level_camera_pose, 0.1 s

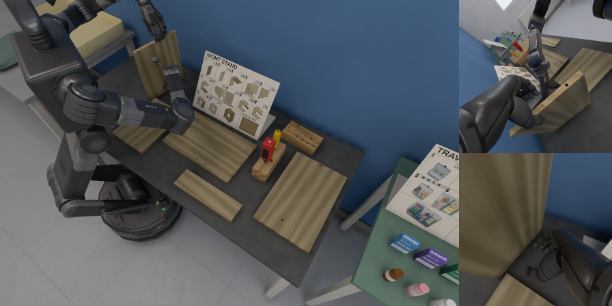R -327 949 1095, -52 84 13, 42 13 90, 45, tips 15 17 124, 21 77 125, 4 77 125, -12 78 122, -27 79 109. L -359 720 1168, 0 100 0, -61 0 80, 44, tips 14 -17 124, 21 -77 126, 4 -76 125, -12 -77 122, -28 -79 109. Base. Camera 1050, 0 83 56, 100 0 0
R418737524448584513542513590045t500500500i500500500m500500500r500500500l500500500 L410680542500600500439500580044t500500500i500500500m500500500r500500500l500500500 B500500500

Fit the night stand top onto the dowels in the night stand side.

Rl500500501 L410683542500600500439500580044
